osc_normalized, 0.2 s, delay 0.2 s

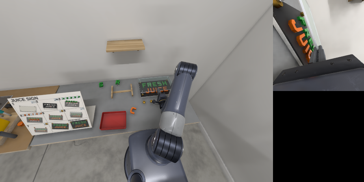R 508 -130 86, 100 -1 -6, 6 1 100, 5. Base. Head -8 52. Camera 16 142 749, 61 -8 -79, -14 -99 0

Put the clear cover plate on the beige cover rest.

[-0.003, 0.253, 0.011, -0.002, -0.004, -0.002, 1.00, 0.000, 0.000, 0.000, 0.000, 0.000]
